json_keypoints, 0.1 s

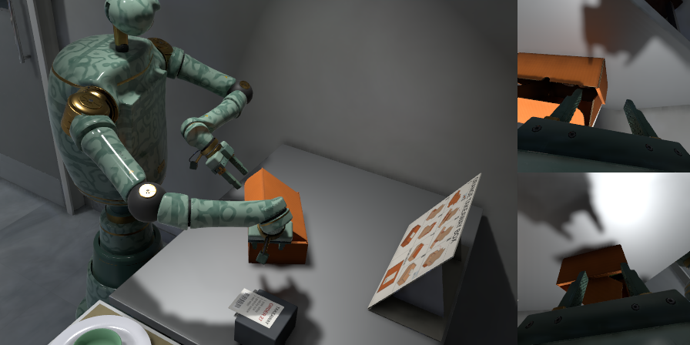R 552 -259 103, -9 48 -87, -98 -19 -1, 60. L 409 24 116, 73 -1 -68, 2 100 0, 76. Base. Camera 675 -1262 980, -13 83 -54, 98 20 6
{"right": {"points": [562.2, -316.3, 208.3, 591.1, -251.4, 103.6, 512.6, -266.6, 103.0]}, "left": {"points": [320.6, 24.9, 197.6, 409.5, 71.6, 116.3, 407.8, -24.3, 116.0]}, "base": [0.0, 0.0, 0.000]}

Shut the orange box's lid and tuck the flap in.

{"right": {"points": [559.2, -308.2, 175.6, 584.7, -242.3, 70.7, 506.9, -260.5, 70.8]}, "left": {"points": [319.4, 21.4, 191.5, 411.6, 69.1, 114.6, 411.0, -26.7, 114.2]}, "base": [-0.1, -0.1, 0.000]}
